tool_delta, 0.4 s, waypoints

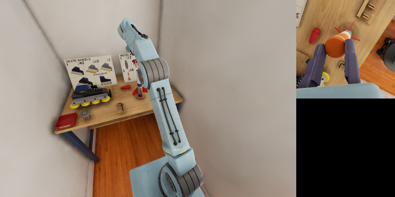R -51 248 699, 28 86 42, 84 -1 -54, 30. Camera 617, 0 67 74, 100 0 0

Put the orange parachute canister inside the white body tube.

R492490506507500489470
